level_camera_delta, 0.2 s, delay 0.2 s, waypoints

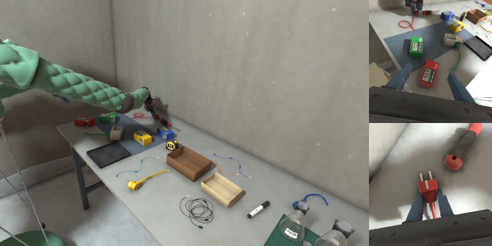R -185 656 1430, 39 92 1, 4 -1 -100, 28. L -724 493 1269, 80 61 -1, -1 -1 -100, 79. Base. Camera 674, 3 44 90, 100 -7 0

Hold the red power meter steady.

R500494500500499499472 B500500500
